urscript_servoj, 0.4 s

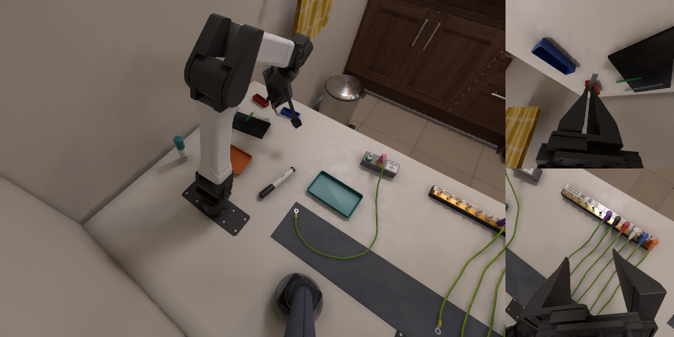R joints -34 -7 123 57 57 103, 353 -345 120, 38 39 -84, 70 -71 -1, 75. L joints -4 13 108 38 115 45, 434 366 50, 30 43 -85, -80 60 2, 6. Camera -105 43 632, 43 33 -84, 61 -79 0
servoj([-0.6011, -0.1171, 2.1479, 0.9984, 1.0009, 1.7968]) # right
rq_move(0) # right
servoj([-0.0631, 0.2238, 1.8911, 0.6566, 1.9987, 0.7803]) # left
rq_move(234) # left

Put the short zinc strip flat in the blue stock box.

servoj([0.0291, 0.4796, 1.5392, 1.0414, 2.1679, 1.4022]) # left
rq_move(244) # left
